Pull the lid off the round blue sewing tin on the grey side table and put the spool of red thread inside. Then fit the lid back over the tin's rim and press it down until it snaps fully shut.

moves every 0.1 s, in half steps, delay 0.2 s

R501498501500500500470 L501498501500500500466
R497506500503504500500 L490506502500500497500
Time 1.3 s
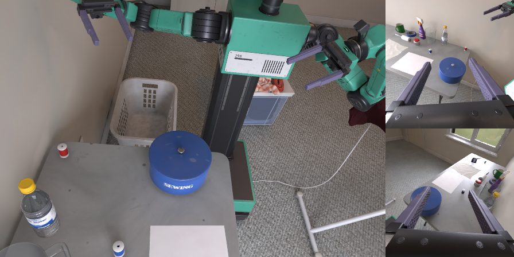C546 R464603420549539422418492444080e472627506 L584604408412534468460481590080e671643448

R493518496504512498500 L473520499501498493500
R486534492508520497500 L453534497504496487500
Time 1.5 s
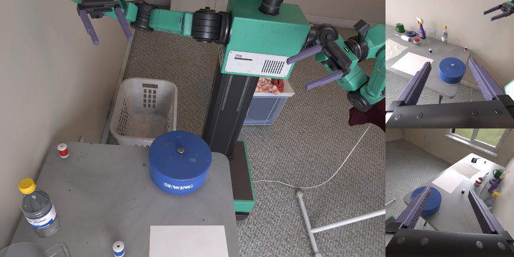C546 R464603420549540422417493444079e472627506 L583604408412534468460481590080e671643448

R477546489513526495500 L435544496507496481500
R474554486514530497500 L422552495508494477500
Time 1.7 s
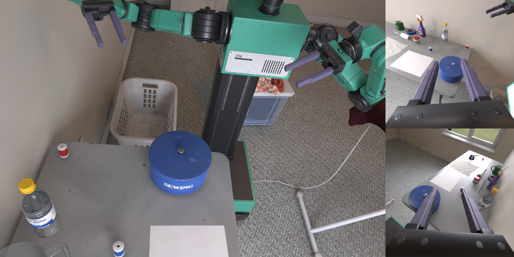C546 R462606419545541421414495449050e473627507 L579607407413538467458481589046e671642446

R474558486517532497500 L418556493507494476500
R473560488517532497500 L418558493507494476500
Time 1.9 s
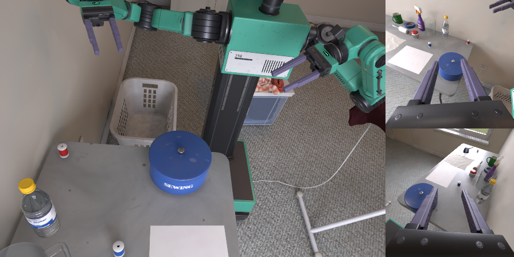C546 R460612418537545419409499458050e475628509 L571612407417546467456482588046e669639441

R473558488515532495500e515504517 L419558495507494479500e424484441
R473560488515534495500 L421558493507496479500e418488449
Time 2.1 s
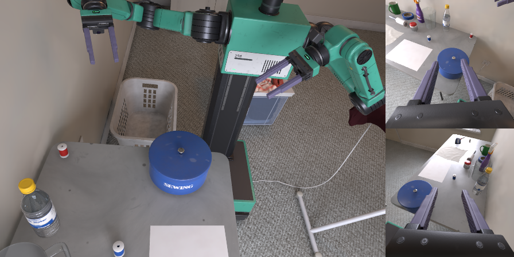C546 R457619416527550418405503470050e477628512 L562619406423554467452484586046e663635434

R471562486514534497500 L422560492507496479500
R471566486514532497500 L425564492507494479500
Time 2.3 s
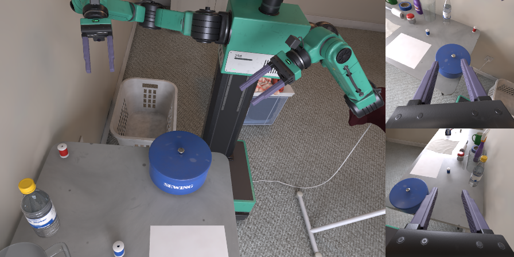C546 R453625414518554418402506482050e478628514 L552626405428561467449486585046e655633427

R473566488517532497500 L428566492505494477500
R471564489517534497500 L432570487507494476500
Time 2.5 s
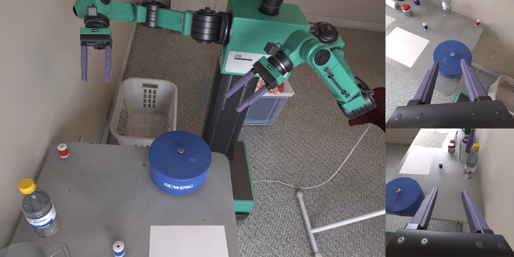C546 R450633412509559419400508495050e480628516 L544633403434568468447488584046e646631422

R471562489515534495500e491482495 L437576484508494474500
R473560488515532495500 L444578483508494474500
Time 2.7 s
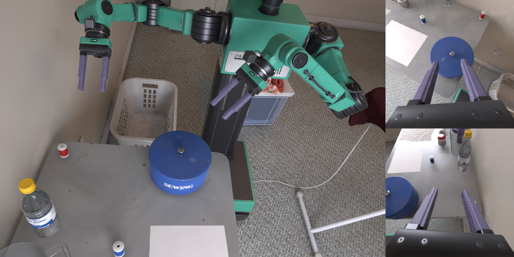C546 R446641411500564423401509508050e480626517 L535640402441575468444491583046e637630419

R473560488517532497500 L453578483507494476500
R476558491517532497500 L467568485505494480500
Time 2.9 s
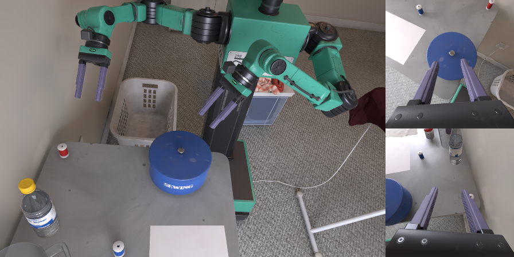C546 R443648409492568427403511521050e479624516 L528649400450581470442494581046e627628418

R476556493514534497500 L480550489504496484500
R477554492514534497500e477482467 L491528495503498491500
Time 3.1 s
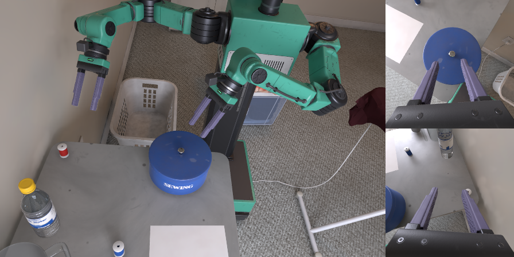C546 R440655407484573434406510534050e477621514 L523658398459586471439498579046e619628418

R477552492517532497500 L499510499500498497500
R477550492517534497500
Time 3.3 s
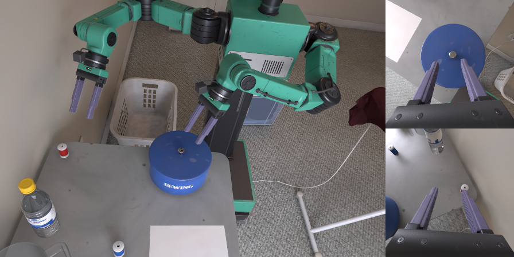C546 R437661406477577440412509546050e474617512 L521662397464589472438500579046e614627419

R479548493515534495500 L503498503500500500500
R480546495515532495500
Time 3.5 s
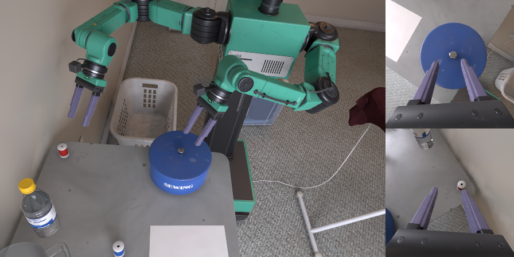C546 R434668405472581449418507557050e471616507 L521663396464589472438500578046e613627419

R482542496516532498500
R486534497513526498500
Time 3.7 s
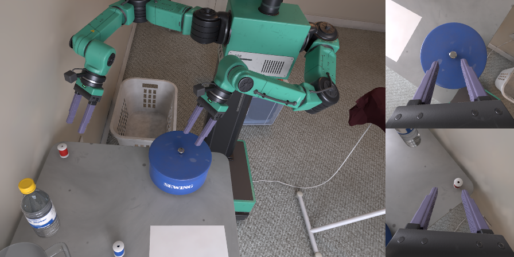C546 R431673404467584457426505567050e469614501 L522663396464589472438500578046e613627419

R491522497510518498500 L501498501
R494512500506512500500
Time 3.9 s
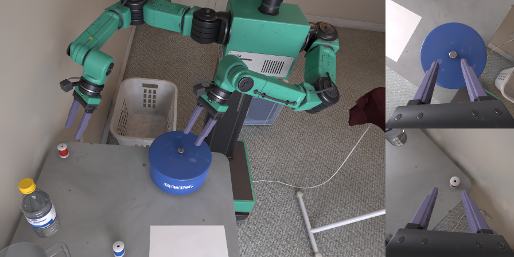C546 R429678403464587466434502575050e466613495 L521663397464589472438500578046e613627419

hold
hold
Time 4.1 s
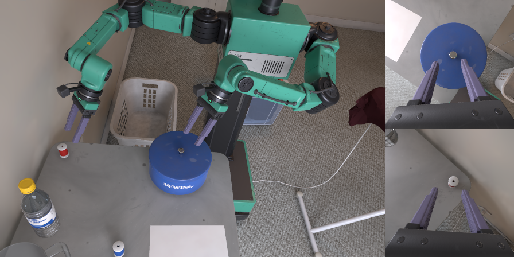C546 R428680403463588471439500579050e465613491 L521663396464589472438500578046e613627419

hold
hold
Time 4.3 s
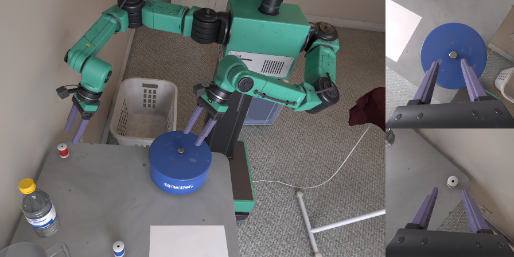C546 R428681403462588472440500580050e465613489 L521663396464589472438500578046e613627419

hold
R503496503 L503496503
hold
R503496503 L503498503
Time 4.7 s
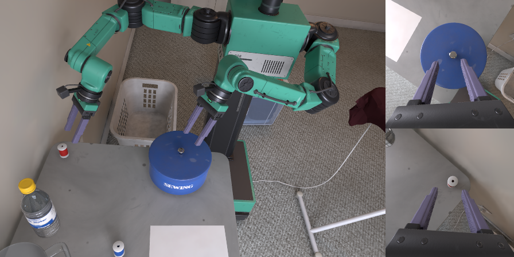C546 R428681403462588472440500580050e465613489 L521663396464589472438500578046e613627419

hold
hold
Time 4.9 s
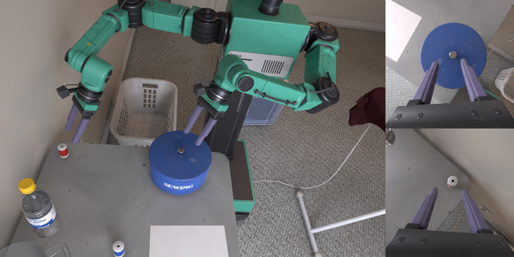C546 R428681403462588472440500580050e465613490 L522663397464589472438500578046e613627419

R492512500 L492518503
R480528498 L482538502
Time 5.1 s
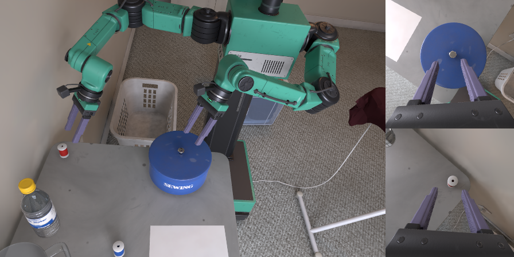C546 R428680403462588472440500580050e465613490 L522663397464589472438500578046e613627419

R473542494 L476546499
R471548489 L479548493
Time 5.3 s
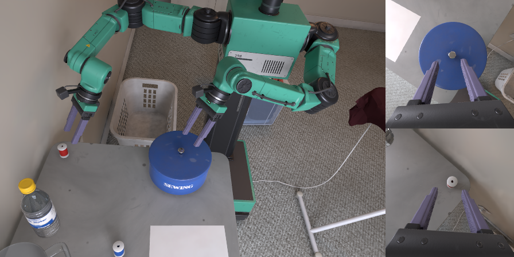C546 R427683403462588472440500580050e465613489 L520666397465589472438500578046e612628419

R476544488 L484538493
R483538489 L491526495
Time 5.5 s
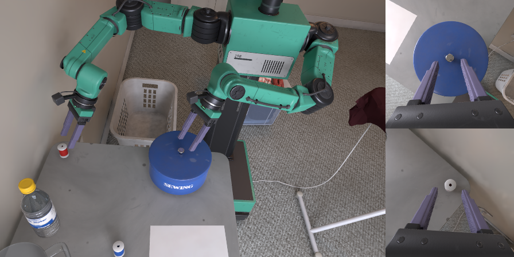C546 R423688402462588472440500580050e464613486 L517671396465589472438500578046e610630420

R490530493 L497512497
R493520496 L500504500
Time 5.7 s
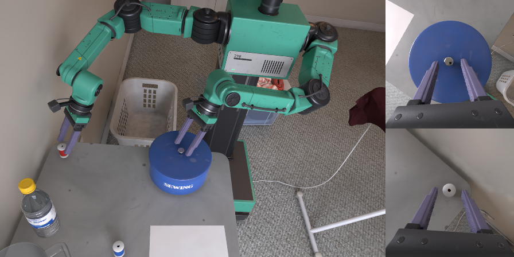C546 R421693400462588472440500580050e464614482 L515676395465589472438500578046e608631421

R496510499
hold
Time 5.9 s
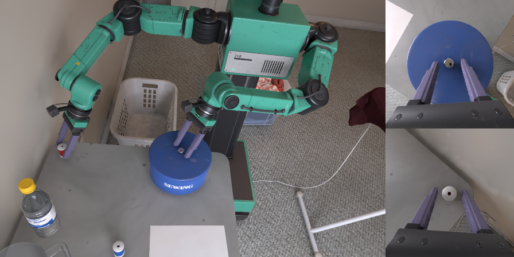C546 R419696400462588472440500580050e464614480 L515677395465589472438500578046e608632422

hold
hold
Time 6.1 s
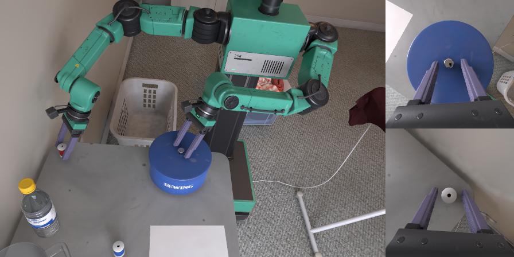C546 R419698399462588472440500580050e464614478 L515677395465589472438500578046e608632422

hold
R501498501500500500460 L503498503500500500460
R501498501500500500460 L503498503500500500460
R503496500500500500460 L501498501500500500463
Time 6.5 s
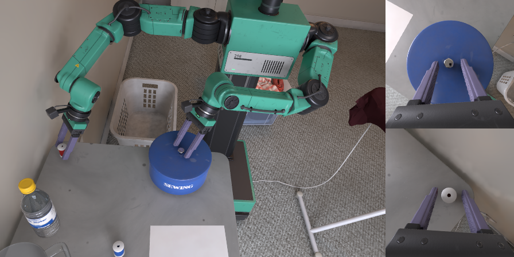C546 R419697399462588472440500580050e464614478 L515677395464589472438500578046e608632422

R503496503500500500460
hold
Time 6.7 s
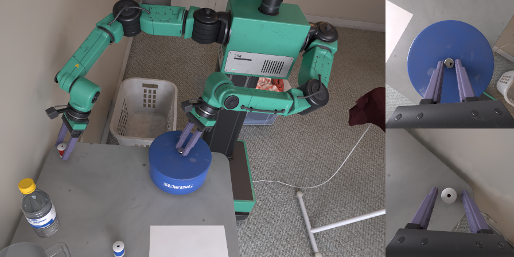C546 R419698399462588472440500580041e464614478 L515677395464589472438500578020e608632422

R501498501
hold
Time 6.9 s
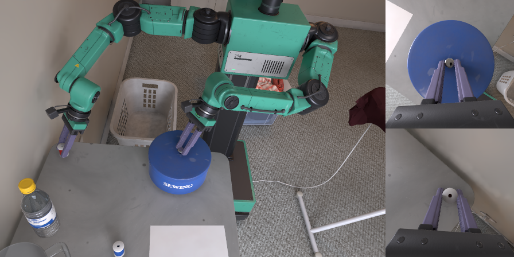C546 R419697399462588472440500580027e464614478 L515677395465589472438500578020e608632422

hold
hold
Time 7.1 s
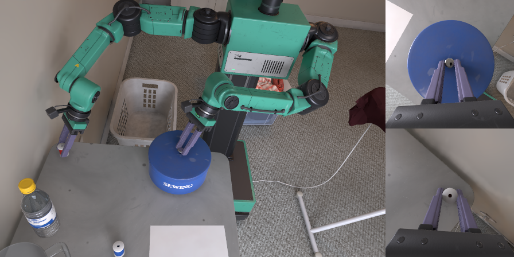C546 R419697399462588472440500580026e464614478 L515677395465589472438500578020e608632422

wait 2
R504474504500496500500 L501490501
R507448504500492500500 L501480501
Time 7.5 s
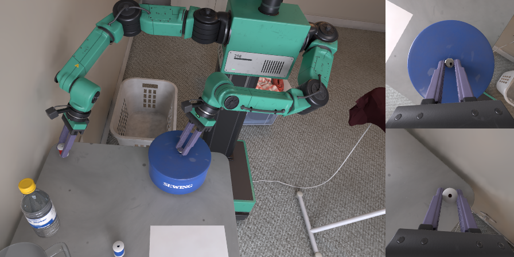C546 R419697399462588472440500580026e464614478 L515677395465589472438500578020e608632422

R513424507499488499500e505500535 L503464503
R519406507500484500500e505504541 L509452505
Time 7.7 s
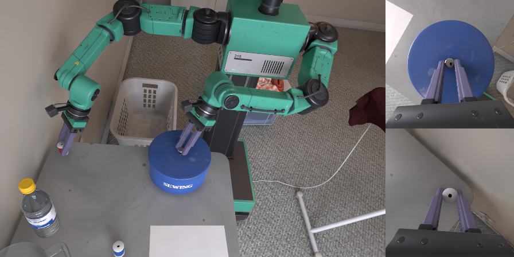C546 R419694399463588471438500579027e464614479 L515676395465589472438500578020e608631422

R534402505500482500500 L531444508e520490491
R554408502500480500500 L557444510
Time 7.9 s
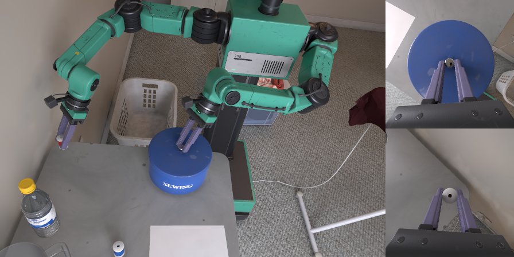C546 R420685400465588469434500575027e464614484 L515672395465589472438500578020e608630421

R578428500500478500500 L579464512
R596452495501480499500 L594486515
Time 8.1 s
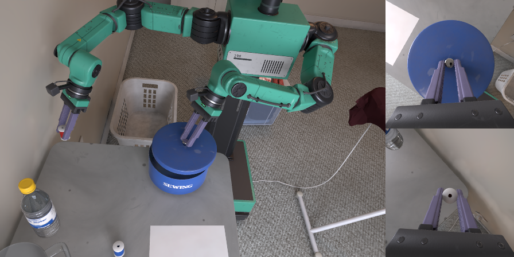C546 R425675400467588466429500571026e465614489 L519666396464589472438500578020e610629420

R606476493501480499500 L599496518
R610492492501482499500 L599498518
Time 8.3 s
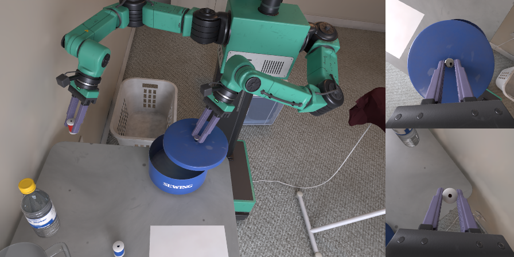C546 R434668400469588464424500564026e466614492 L528662397464589471438500578020e617629419

R612498493501482499500 L599498518
R613500492501482499500e496502490 L598498519
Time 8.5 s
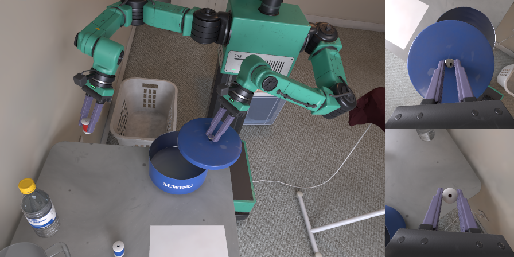C546 R445666399472588462419500559026e466613494 L539662398464589471438500578020e627630418

R613500492499482499500e494504483 L595498519
R610500492500484500500e492500476 L588498515
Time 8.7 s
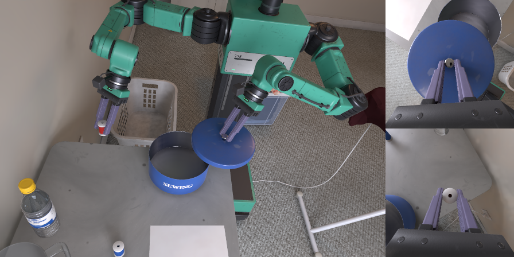C546 R457666398474588460415499553026e466613494 L550662400464589471438500578020e638631420

R612500493501484499500e492500465 L568498513
R610500492501482499500 L547500509
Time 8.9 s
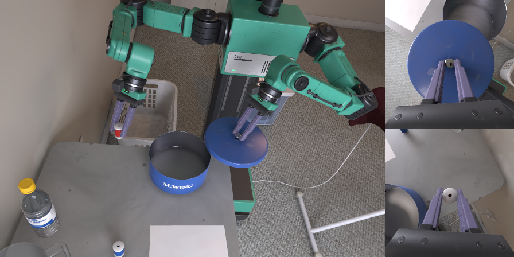C546 R469666397477588458412500548027e466613492 L560662402464589471438500578020e647632423

R610500492501482499500 L524502507
R610500492499484499500
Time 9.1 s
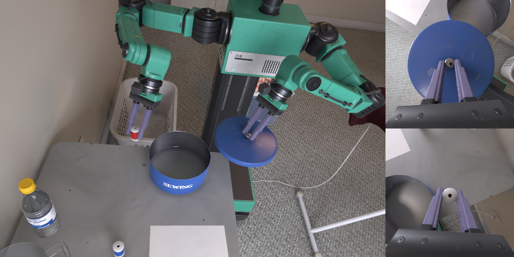C546 R482666396480588457409499542027e465613489 L567662403464589472438500578020e655632426

R606500493499484499500 L501498501
R599500495501484499500
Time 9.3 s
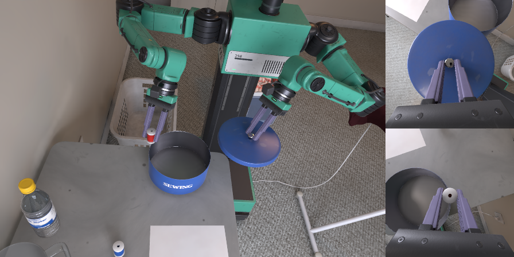C546 R494666395482588456407499536027e464613482 L568662403464589472438500578020e657632428

R576498496500488500500
R552498497500492500500
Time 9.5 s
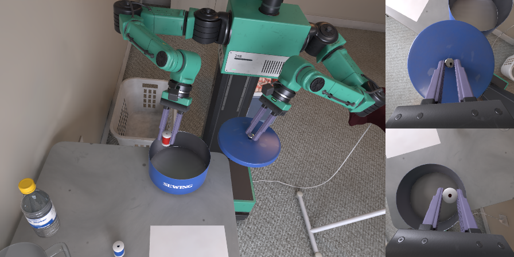C546 R505666394485588455405500530027e464612475 L568662403465589472438500578020e657632428

R528498499
R509498503
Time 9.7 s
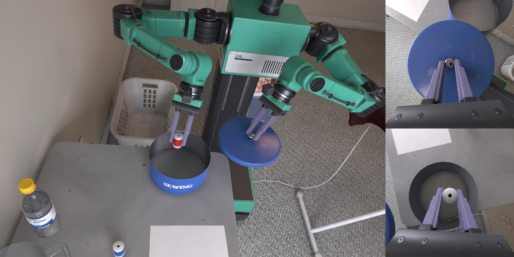C546 R513666393487588455404499527027e465612467 L568662403465589472438500578020e657632428

R502498504499498499500
hold
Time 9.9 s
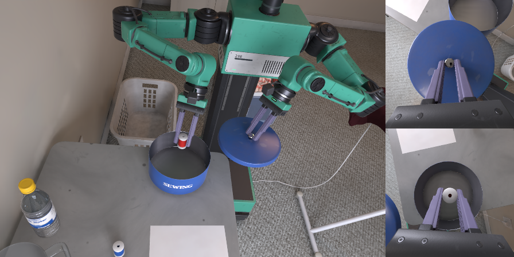C546 R515666393488588455403500526027e465612464 L568662403465589472438500578020e657632428

hold
R500518497
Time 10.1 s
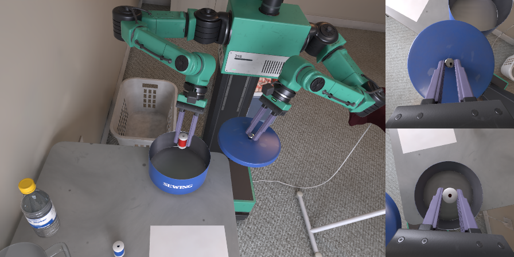C546 R515666393488588454403500525027e465612464 L568662403465589472438500578020e657632428

R500542494
R500562492
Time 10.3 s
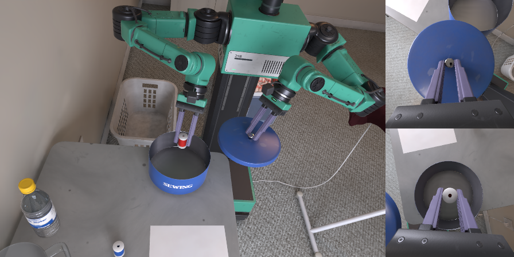C546 R515667393488588454403500525027e465612465 L568662403465589472438500578020e657632428

R498576490500502500500
R498578490
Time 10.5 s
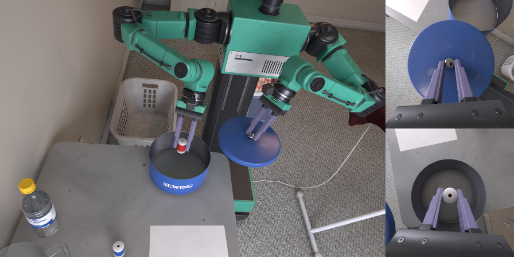C546 R515673392488588455403500525027e465613464 L568662403465589472438500578020e657632428

R500572492
R501556496
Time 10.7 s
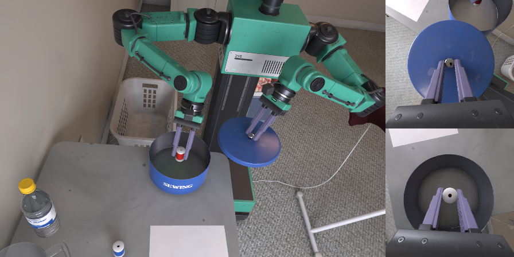C546 R514682390488589455403500526027e466614462 L568662403465589472438500578020e657632428

R501540499e505504483
R500528500
